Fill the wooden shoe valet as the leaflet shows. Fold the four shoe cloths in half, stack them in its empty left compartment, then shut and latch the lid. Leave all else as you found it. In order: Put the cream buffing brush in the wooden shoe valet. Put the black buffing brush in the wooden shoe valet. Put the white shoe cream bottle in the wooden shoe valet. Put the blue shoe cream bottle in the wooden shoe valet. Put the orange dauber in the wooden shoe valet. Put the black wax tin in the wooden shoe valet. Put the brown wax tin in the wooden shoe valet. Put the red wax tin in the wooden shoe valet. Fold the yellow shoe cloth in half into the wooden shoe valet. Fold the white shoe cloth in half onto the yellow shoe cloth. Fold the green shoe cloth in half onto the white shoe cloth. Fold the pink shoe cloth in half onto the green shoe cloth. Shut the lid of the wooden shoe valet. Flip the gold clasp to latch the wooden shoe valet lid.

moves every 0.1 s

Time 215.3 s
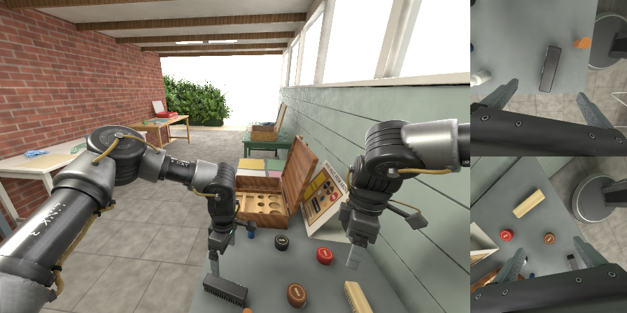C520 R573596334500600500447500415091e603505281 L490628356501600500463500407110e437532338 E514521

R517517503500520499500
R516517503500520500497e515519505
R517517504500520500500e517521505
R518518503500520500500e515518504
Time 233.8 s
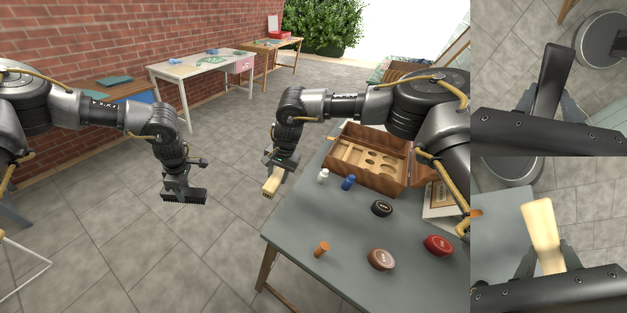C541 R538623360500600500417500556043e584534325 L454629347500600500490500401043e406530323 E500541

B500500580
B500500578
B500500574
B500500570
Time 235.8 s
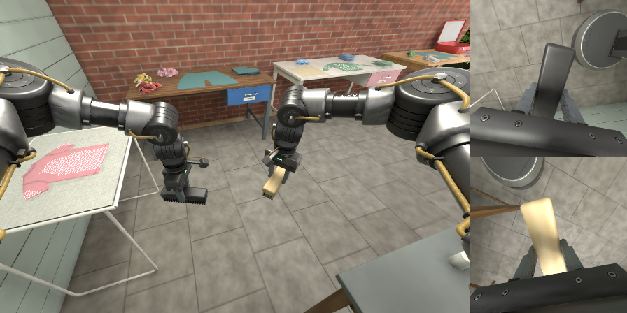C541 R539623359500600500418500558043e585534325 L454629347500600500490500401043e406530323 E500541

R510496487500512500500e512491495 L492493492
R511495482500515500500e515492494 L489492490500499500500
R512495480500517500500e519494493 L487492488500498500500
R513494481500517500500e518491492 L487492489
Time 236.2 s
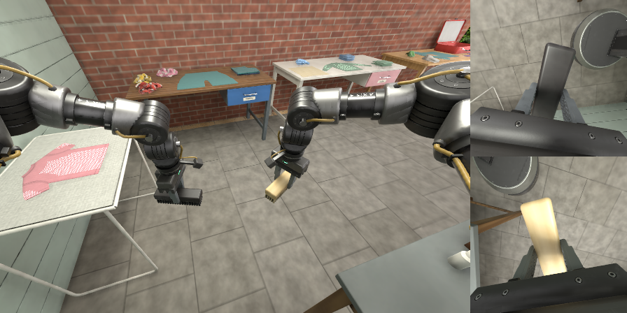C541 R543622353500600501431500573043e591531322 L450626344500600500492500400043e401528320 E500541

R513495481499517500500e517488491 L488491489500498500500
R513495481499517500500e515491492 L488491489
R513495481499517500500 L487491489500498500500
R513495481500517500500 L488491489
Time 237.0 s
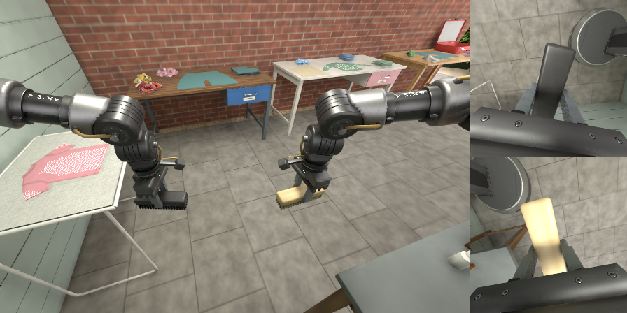C541 R553618339500600501471499596043e605525315 L441620335500600500496501400043e389523313 E500541

R512495481500517500500 L487492489500498500500
R512495482500516500500 L488492489
R511495485499513500500 L491493491500499500500
R508497488499510500500 L493495493
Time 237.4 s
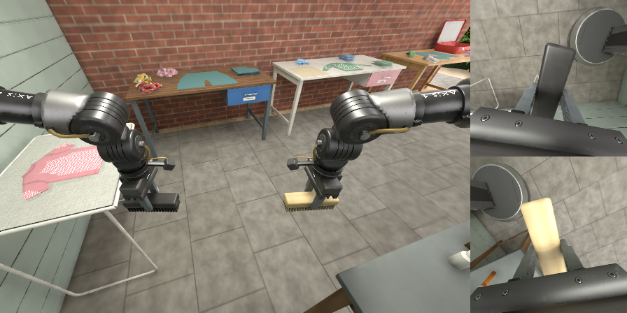C541 R558615331500600500496500600043e611523311 L435616331500600500499500400043e384521309 E500541

R504498494
hold
R500500500
hold
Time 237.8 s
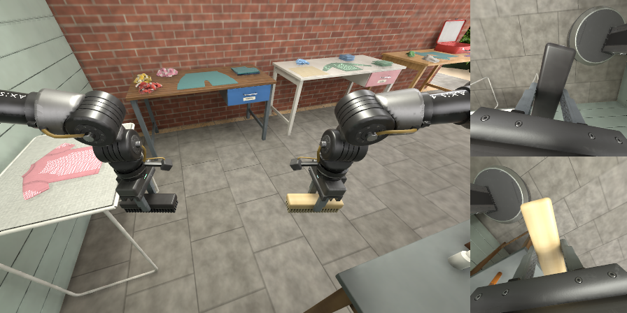C541 R559615329500600500500500600043e613523310 L434615330500600500499500400043e383521308 E500541

hold
L500499499 B501500500
B505500500
B510500501
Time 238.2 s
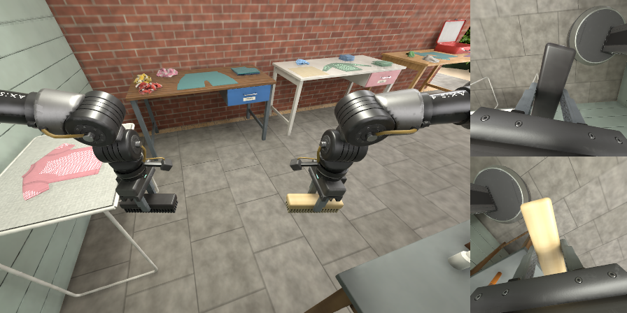C541 R559615329500600500500500600043e612523311 L434615330500600500499500400043e383521309 E500541

B515500501
B521500500
B527500500
B531500500
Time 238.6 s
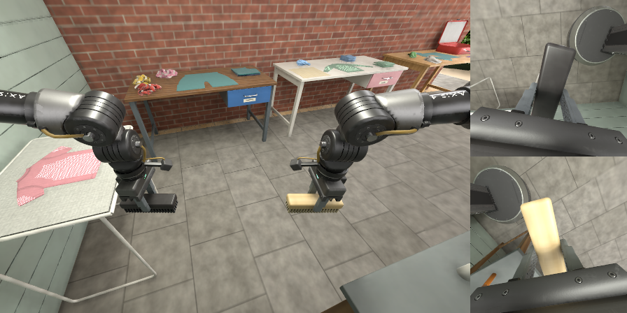C541 R559615329500600500500500600043e613523310 L434615330500600500499500400043e383521308 E500541

B536500500
B541500500
B545500500
B549500500
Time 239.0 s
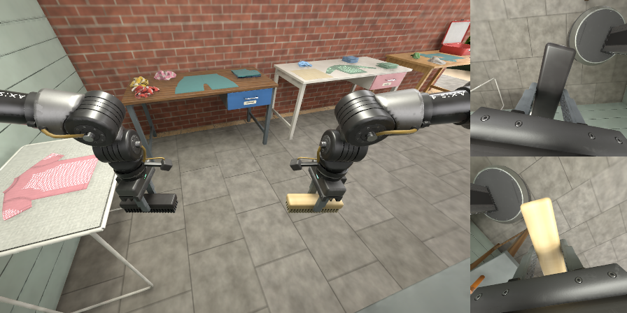C541 R559615329500600500500500600043e612523310 L434615330500600500499500400043e383521308 E500541

B553500500
B556500501
B560500501
B564500500
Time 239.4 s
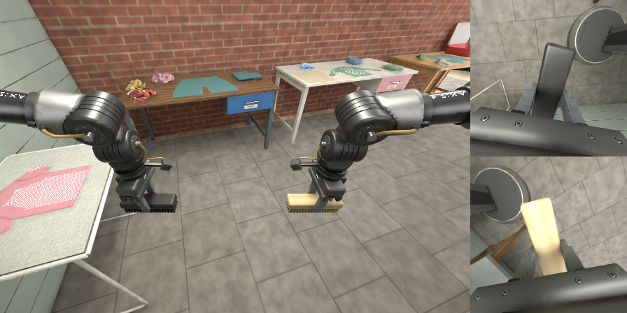C541 R559615329500600500500500600043e612523311 L434615330500600500499500400043e383521309 E500541

B566500500
B567500500
B570500501
B572500501
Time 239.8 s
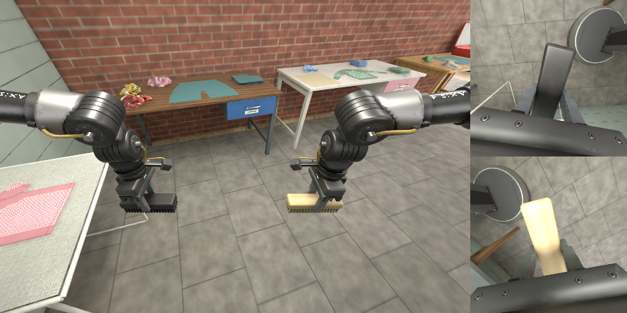C541 R559615329500600500500500600043e612523310 L434615330500600500499500400043e383521308 E500541

B573500500
B573500500
B575500501
B575500501
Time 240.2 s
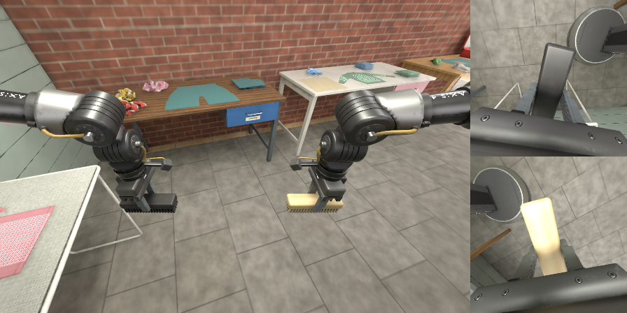C541 R559615329500600500500500600043e612523310 L434615330500600500499500400043e383521308 E500541

B574500500
B572500500
B571500500
B571500500
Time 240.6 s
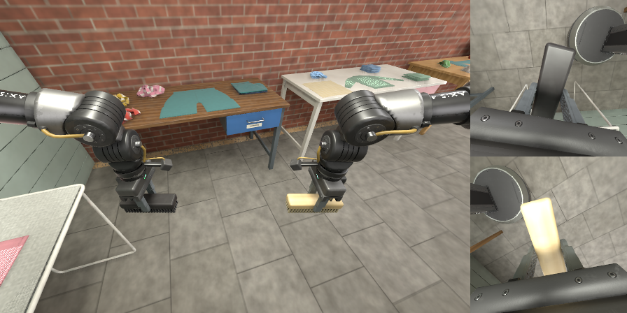C541 R559615329500600500500500600043e612523310 L434615330500600500499500400043e383521308 E500541

B569500501
B567500501
B563500500
B561500500
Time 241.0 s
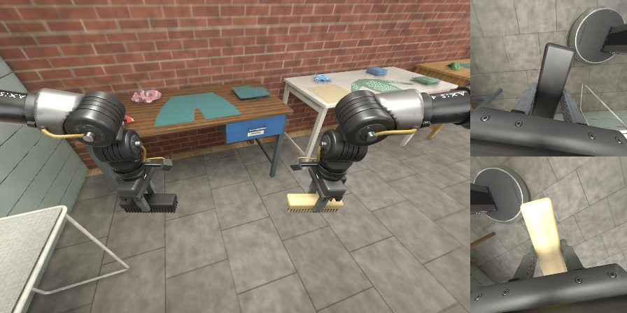C541 R559615329500600500500500600043e613523309 L434615330500600500499500400043e383521307 E500541

B558500500
B554500500
B549500500
B545500501
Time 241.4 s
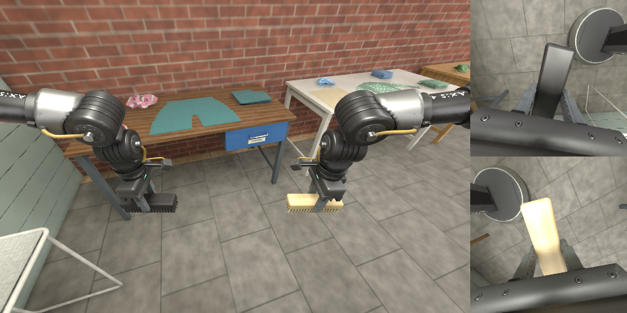C541 R559615329500600500500500600043e612523309 L434615330500600500499500400043e383521307 E500541

B541500501
B537500500
B531500500
B527500500
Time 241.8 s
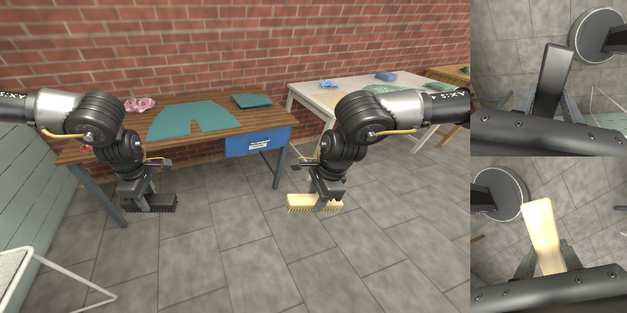C541 R559615329500600500500500600043e612523309 L434615330500600500499500400043e383521307 E500541

B522500500
B516500500
B511500500
hold
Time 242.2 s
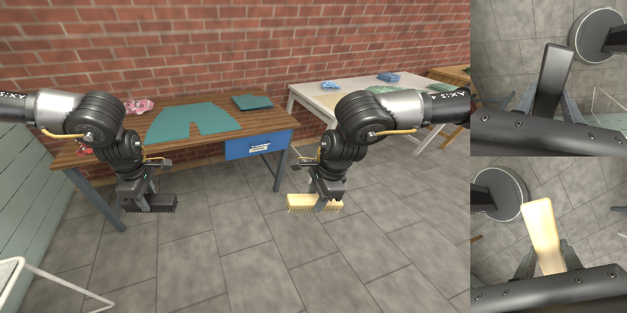C541 R559615329500600500500500600043e612523309 L434615330500600500499500400043e383521307 E500541

B502500499
B503500496
B506500492
B509500487
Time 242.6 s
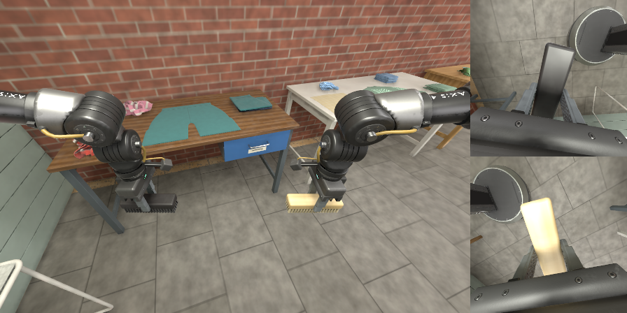C541 R559615329500600500500500600043e613523311 L434615330500600500499500400043e383521309 E500541

B512500483
B515500479
B518500475
L501499500 B521500470
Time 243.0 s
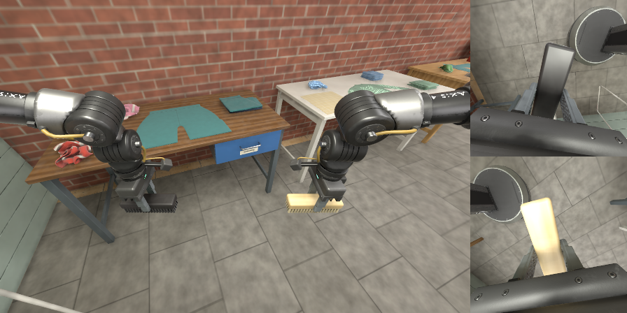C541 R559615329500600500500500600043e613523310 L434615330500600500499500400043e383521308 E500541

R501500500 L501500501 B524499466
B527499463
R502500501500501500500 B529499461
B532499457
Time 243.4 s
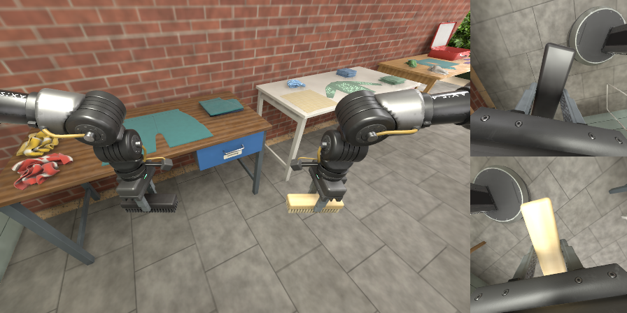C541 R560615329500600500501500600043e613523310 L434615330500600500499500400043e383521308 E500541

B535499452
B538498448
B540498444
B541498444
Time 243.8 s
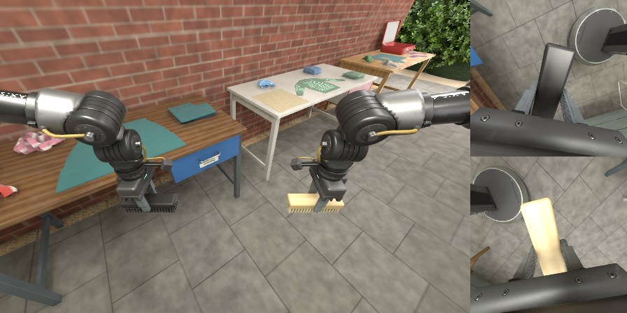C541 R560615329500600500501500600043e615523310 L435615330501600500499500400043e385521313 E500541

R501500499 L501499500 B545498440
B547497437
B548497434
B551497431
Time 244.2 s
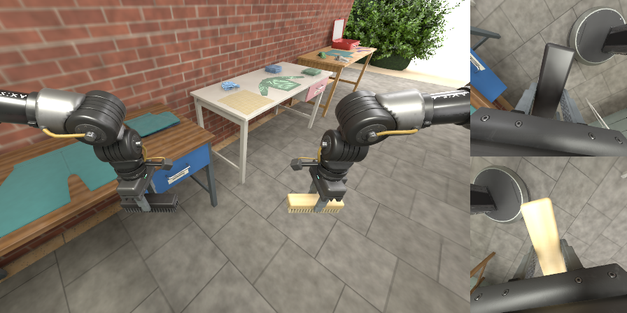C541 R560615329500600500501500600043e613523310 L435615330501600500499500400043e383521308 E500541

L502499500 B553496429
R501500500 B553496427
B556496425
B558496424
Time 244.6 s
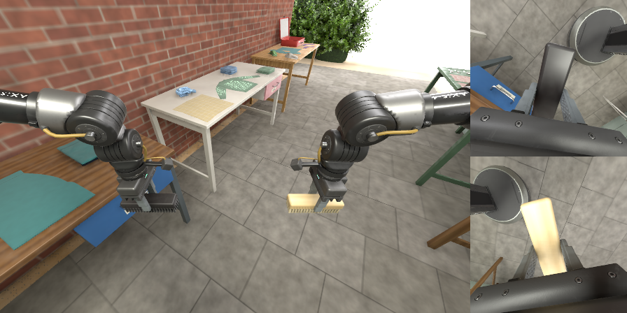C541 R560615329500600500501500600043e613523310 L435615330500600500499500400043e383521309 E500541

B558496422
L501500500 B559495419
B561495417
B560495419
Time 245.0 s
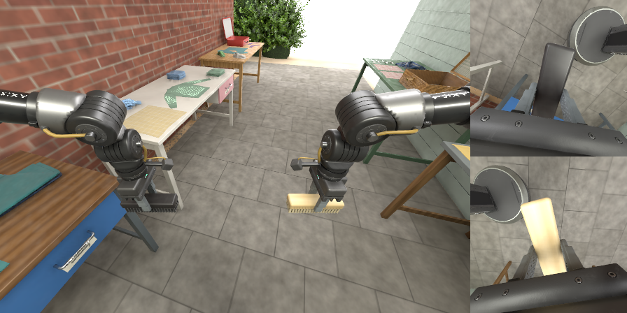C541 R560615329501600500501500600043e616523310 L435615330501600500499500400043e387521315 E500541

B562495417
B563494415
B562494416
B564494414
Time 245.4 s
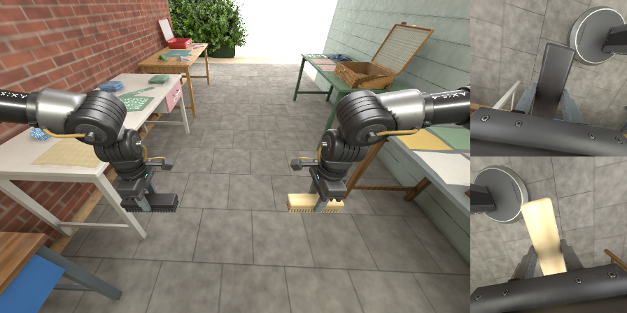C541 R560615329501600500501500600043e613523310 L435615330501600500499500400043e384521308 E500541

B563494417
B564494415
B564494415
B563495417
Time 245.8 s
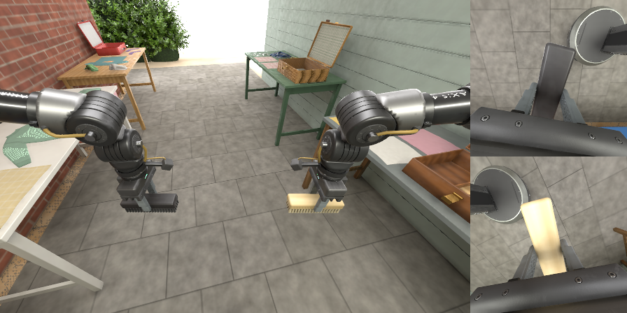C541 R560615329500600500501500600043e613523309 L435615330500600500499500400043e383521308 E500541

B563494417
B561494418
B560494419
B560495421
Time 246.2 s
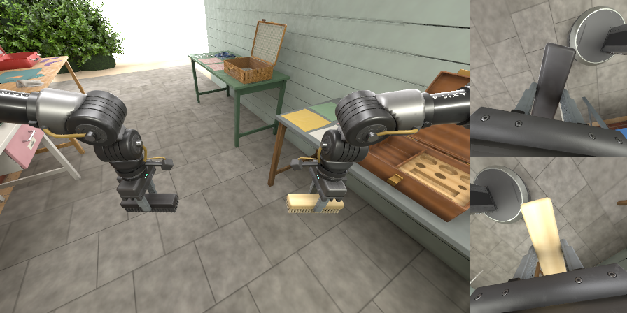C541 R560615329500600500501500600043e613523310 L435615330500600500499500400043e383521308 E500541

B559495423
B558495424
B556495427
B555496429
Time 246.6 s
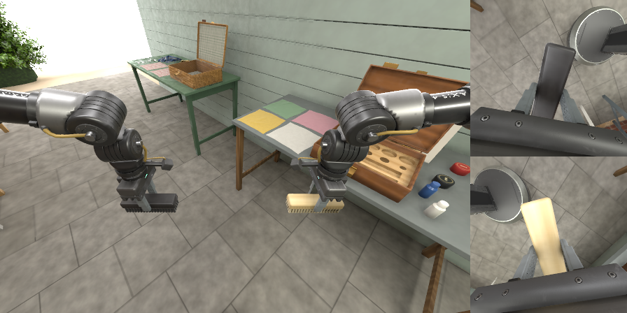C541 R560615329500600500501500600043e613523309 L435615330500600500499500400043e383521308 E500541

B554496431
B552496433
B551496435
B549497439
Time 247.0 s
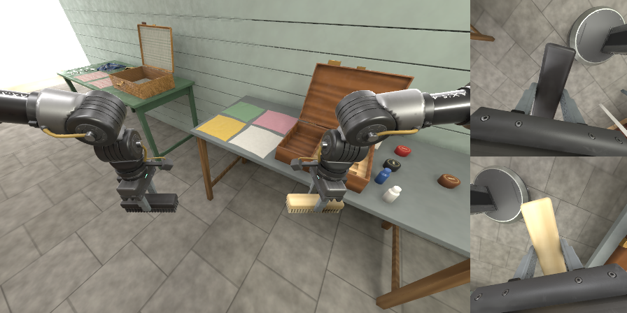C541 R560615329500600500501500600043e613523310 L435615330500600500499500400043e383521308 E500541

B546497442
B544497444
B543498446
L500499499 B539498452
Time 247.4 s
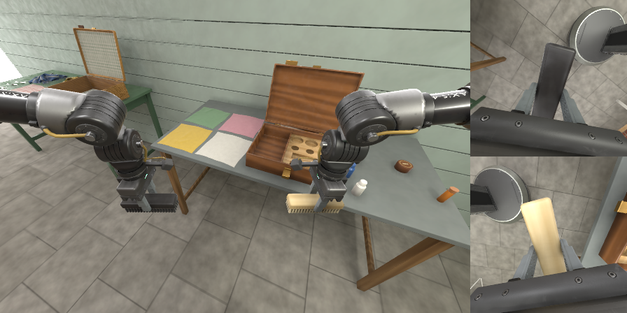C541 R560615329500600500501500600043e613523310 L435615330500600500499500400043e383521308 E500541

B538498452
B536499456
B532499461
R499499499 B530499462
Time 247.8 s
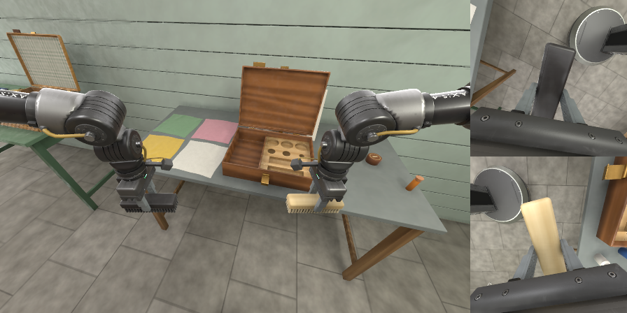C541 R560615329500600500501500600043e613523309 L434615330500600500499500400043e383521308 E500541

B527499465
B524499471
B522500474
B519500477
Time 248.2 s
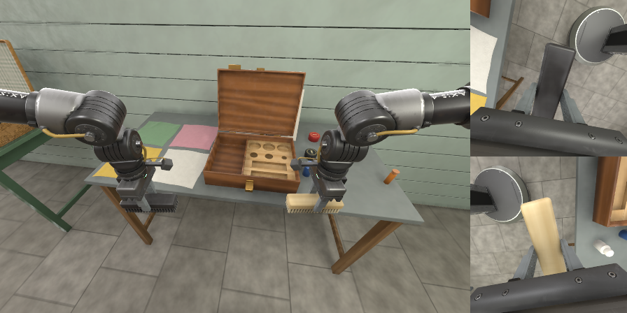C541 R559615329500600500501500600043e612523310 L434615330500600500499500400043e383521308 E500541

L499500499 B516500480
B513500481
R500499500 B510500486
B507500489
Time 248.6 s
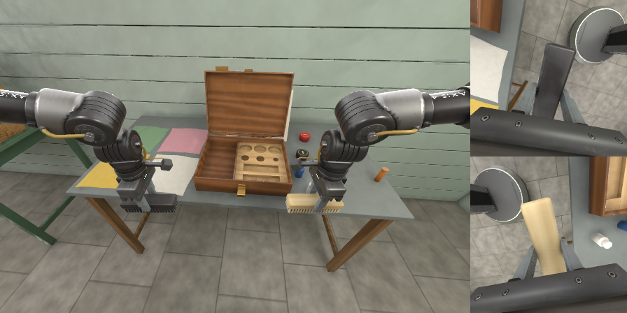C541 R559615329500600500501500600043e612523310 L434615330500600500499500400043e383521308 E500541

R499499499 L499499499 B504500492
hold
hold
hold
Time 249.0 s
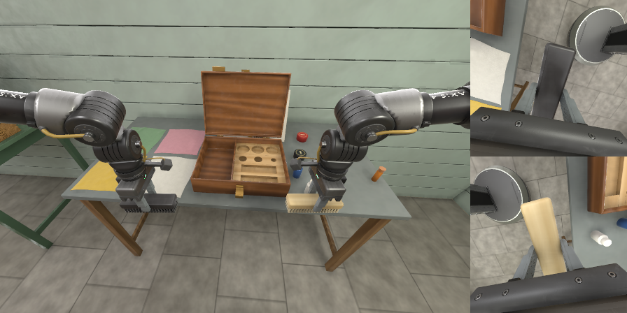C541 R559615329500600500501500600043e612523310 L434615330500600500499500400043e383521308 E500541

hold
hold
hold
hold
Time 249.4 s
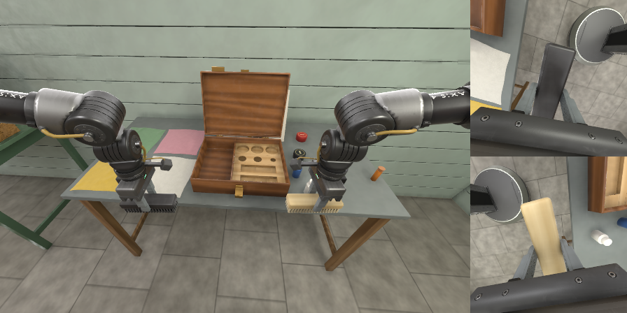C541 R559615329500600500501500600043e612523310 L434615330500600500499500400043e382521308 E500541

hold
B502500499
B511500494
B526500486
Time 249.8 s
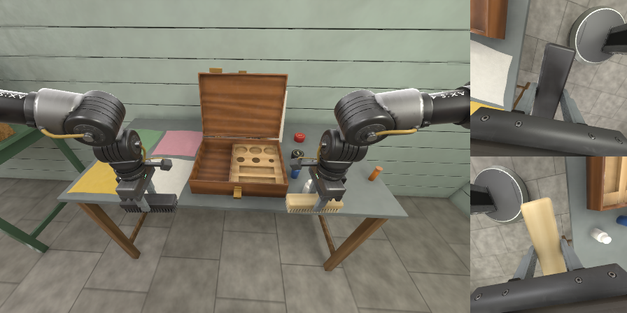C540 R559615330500600501501499600043e612523311 L434615331501600501499501400043e382521308 E500541

B540499481
B550499477
L501502505 B554499475
B553499474
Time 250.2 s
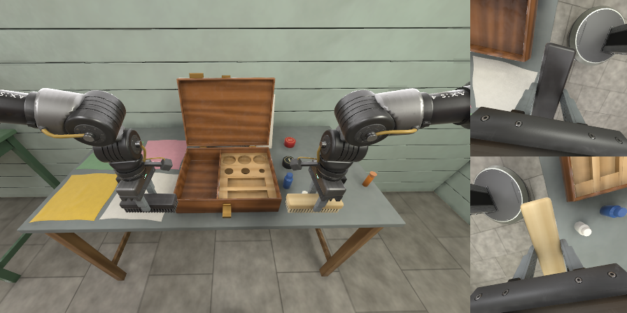C541 R559615329500600500501500600043e612523307 L434615330500600500499500400043e382521303 E500541

B544500477
R501498496 B531500483
B516500490
R499497496 B510500498
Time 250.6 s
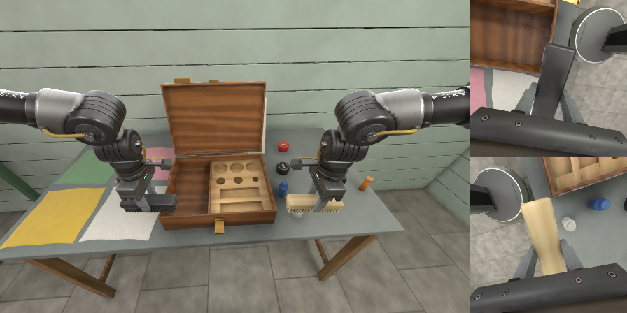C541 R559616328500600499501501600043e612523308 L434616329500600499499499400043e382521307 E500541

B518500504
B533500509
R500503506 B545501515
B553501518
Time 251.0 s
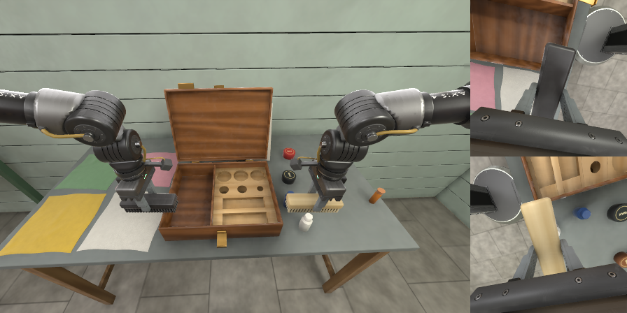C541 R559615329500600500501500600043e613523307 L434615330500600500499500400043e383521306 E500541

B553501516
B549501515
B538501512
B524501507
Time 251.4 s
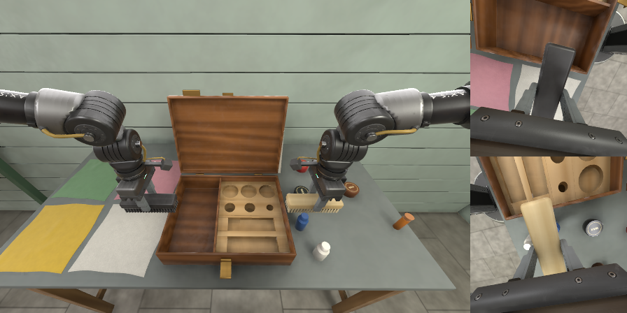C541 R559615329500600499501501600043e613523308 L434615330500600500499500400043e383521306 E500541

hold
hold
hold
hold
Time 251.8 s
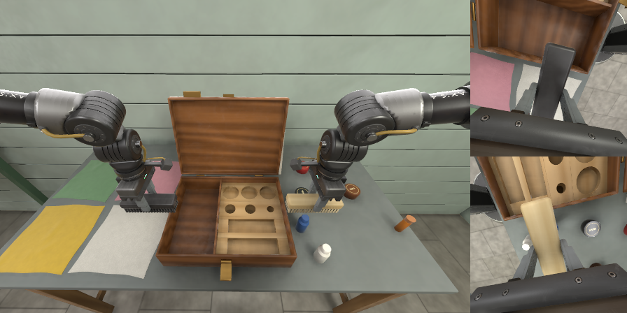C541 R559615329500600500501500600043e612523311 L434615330500600500499500400043e382521309 E500541

hold
hold
hold
hold
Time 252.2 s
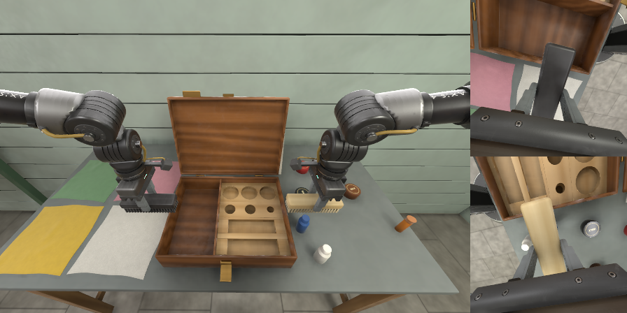C541 R559615329500600500501500600043e613523309 L434615330500600500499500400043e383521308 E500541

hold
hold
hold
B500500500 E500504
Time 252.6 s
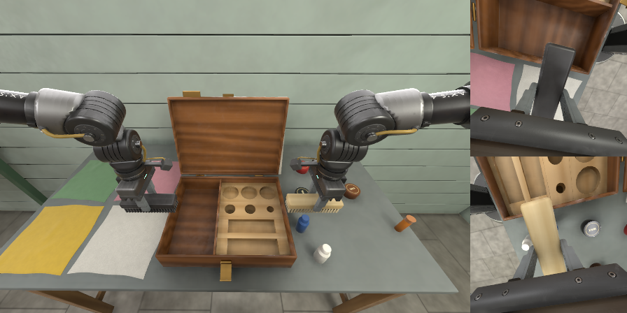C541 R559615329500600500501500600043e612523310 L434615330500600500499500400043e383521308 E500541

E500521
E500545
E500562
E500558
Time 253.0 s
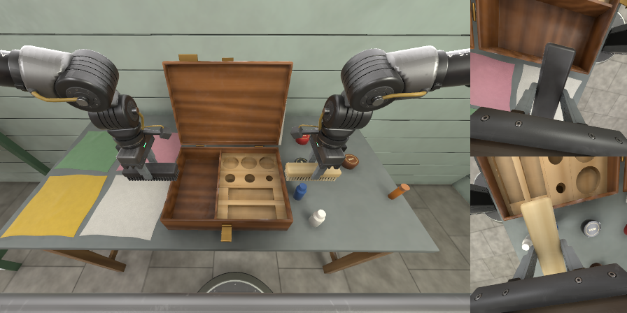C551 R559612331500600500501500600043e612520312 L434612332500600500499500400043e383517311 E500552

hold
hold
hold
hold
hold
